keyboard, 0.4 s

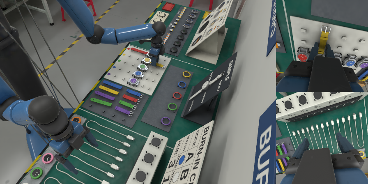R -161 667 267, 33 92 -19, -50 0 -87, 94. L 120 836 905, 0 100 0, -42 0 -91, 27. Camera 858, 2 78 63, 100 -2 0

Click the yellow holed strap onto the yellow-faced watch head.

L> a6 r16 s6
